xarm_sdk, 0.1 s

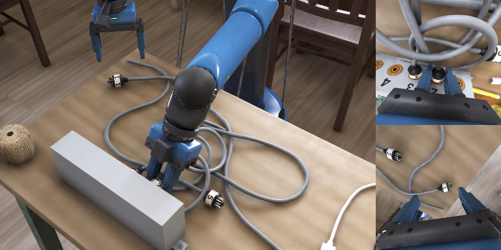R 447 -64 105, 8 7 -99, 59 -81 -1, 94. L 690 217 48, 42 -14 -90, 14 99 -9, 31. Camera 1128 595 804, -58 -40 -72, -54 84 -3
right.set_servo_cartesian([446.8, -63.7, 105.4, -179.4, -5.8, 36.3])
right.set_gripper_position(850)
left.set_servo_cartesian([690.0, 216.5, 48.1, -174.2, 25.7, 174.2])
left.set_gripper_position(281)

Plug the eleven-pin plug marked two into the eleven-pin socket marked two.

right.set_servo_cartesian([449.6, -62.8, 104.1, -179.4, -5.6, 36.3])
left.set_servo_cartesian([699.4, 218.0, 42.3, -174.6, 26.5, 173.6])
left.set_gripper_position(4)
